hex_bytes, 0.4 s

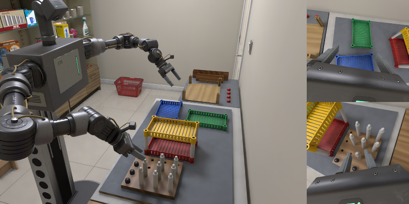R -58 621 766, 65 74 17, 28 -3 -96, 38. L 136 544 1389, 63 71 -33, -46 0 -89, 110. Base. Camera 781, 0 45 90, 100 1 0

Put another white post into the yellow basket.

7189AB7E072C87592EA6E8028047FF800800800000800800800
